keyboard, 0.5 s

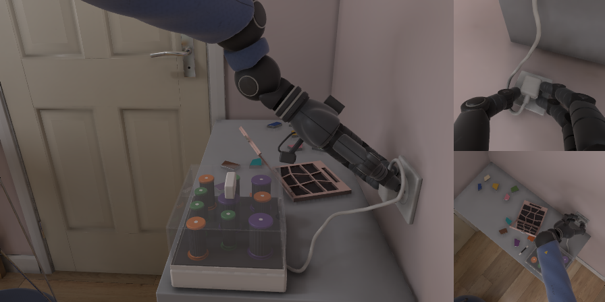R 247 291 522, 76 57 -31, 15 30 94, 31, tips 0 -28 176, 15 29 178, -15 23 178. Base. Camera 441, -1 41 91, 100 3 0

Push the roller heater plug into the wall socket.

> a13 f6 w1 x2 thumb 0 -26 11 index 0 23 8 middle 0 22 9
